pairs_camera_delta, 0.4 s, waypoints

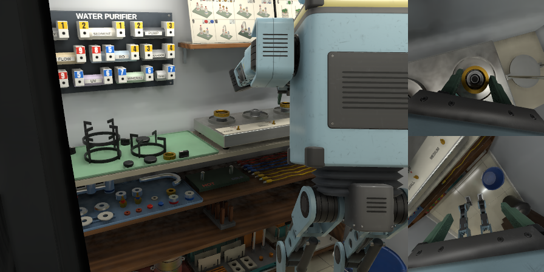R 546 -199 1313, -1 94 33, 100 2 -2, 110. L 408 -170 1688, 2 66 75, 100 2 -4, 59. Base. Camera 1287, 1 -95 -33

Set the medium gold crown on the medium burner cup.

R: position x=+0 y=+0 z=+0 | L: position x=+1 y=+2 z=+0 grip=-8
